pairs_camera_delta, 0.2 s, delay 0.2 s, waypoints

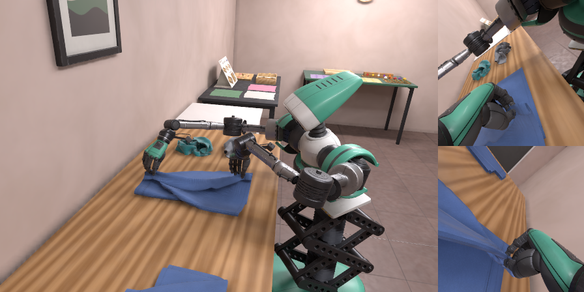R -286 112 1409, -29 89 34, -32 25 -92, 0, tips 16 38 124, 22 53 126, 2 49 126, -12 47 122, -28 49 109. L 98 124 1350, -4 92 38, 4 38 -92, 0, tips 15 -47 121, 21 -62 124, 5 -59 125, -12 -58 122, -28 -59 109. Base. Camera 1540, 3 -92 -39

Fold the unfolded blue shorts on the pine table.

R: position x=+0 y=-1 z=-1 thumb thumb_x=+4 thumb_y=+36 thumb_z=-20 index index_x=-2 index_y=-20 index_z=-10 middle middle_x=+4 middle_y=-13 middle_z=-7 ring ring_x=+0 ring_y=+0 ring_z=+0 little little_x=+0 little_y=+0 little_z=+0 | L: position x=+0 y=+0 z=-1 rotation rx=+0.2 ry=-0.2 rz=-0.3 thumb thumb_x=+5 thumb_y=-26 thumb_z=-16 index index_x=-1 index_y=+14 index_z=-6 middle middle_x=+0 middle_y=+10 middle_z=-5 ring ring_x=+0 ring_y=+0 ring_z=+0 little little_x=+0 little_y=+0 little_z=+0 | base forward=-19 left=-58 turn_left=+2.3
